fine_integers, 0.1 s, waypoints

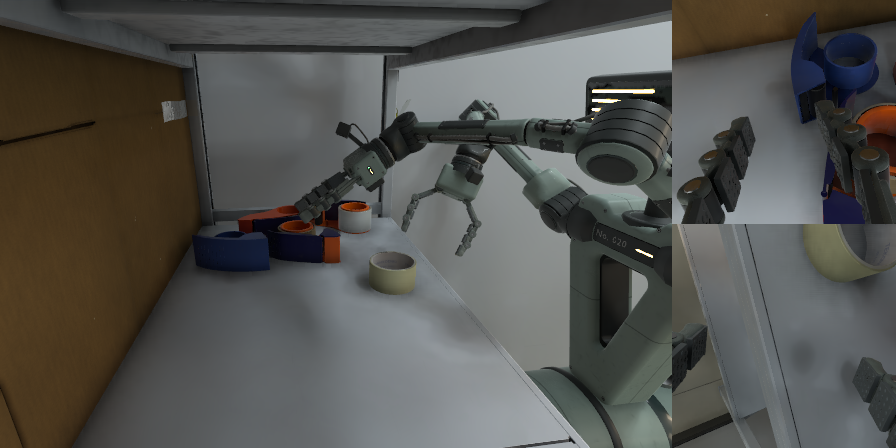R 473 -101 1014, 46 24 -86, 84 -43 33, 110. L 731 -99 1100, 83 7 -56, 8 -100 0, 51. Camera 769 599 1313, -13 -93 -33, -99 13 0
47331,-10098,101357,24752,16462,8253,10970,73102,-9858,110033,-27393,-1109,-14557,5116

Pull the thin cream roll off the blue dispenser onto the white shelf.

done
